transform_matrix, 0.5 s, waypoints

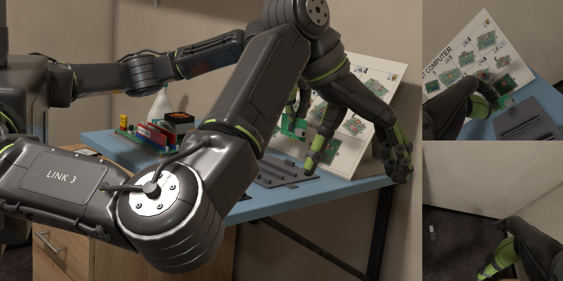R 538 -242 993, 0 0 -100, 100 0 0, 96, tips 15 -12 123, 21 106 124, 4 106 125, -13 107 122, -28 104 102. L 630 372 903, 7 4 -100, -86 -50 -8, 0, tips 15 -42 124, 24 -53 125, 8 -53 125, -10 -42 57, -22 -41 52. Base. Camera 232 -997 1253, 14 95 -28, 99 -13 7
right matrix: 0.000 1.000 -0.002 0.538 1.000 0.000 0.000 -0.242 0.000 -0.002 -1.000 0.993; gripper: 0.096; thumb: 0.015 -0.012 0.123; index: 0.021 0.106 0.124; middle: 0.004 0.106 0.125; ring: -0.013 0.107 0.122; little: -0.028 0.104 0.102
left matrix: 0.504 -0.861 0.069 0.630 -0.864 -0.502 0.045 0.372 -0.004 -0.082 -0.997 0.903; gripper: 0.000; thumb: 0.015 -0.042 0.124; index: 0.024 -0.053 0.125; middle: 0.008 -0.053 0.125; ring: -0.010 -0.042 0.057; little: -0.022 -0.041 0.052
base: 0.000 0.000 0.000

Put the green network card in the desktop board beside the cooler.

right matrix: 0.000 1.000 -0.002 0.538 1.000 0.000 -0.001 -0.242 -0.001 -0.002 -1.000 0.993
left matrix: 0.504 -0.861 0.069 0.629 -0.864 -0.502 0.045 0.373 -0.004 -0.082 -0.997 0.914; thumb: 0.017 -0.061 0.116; index: 0.022 -0.045 0.121; middle: 0.006 -0.042 0.120; ring: -0.010 -0.042 0.056; little: -0.021 -0.041 0.051
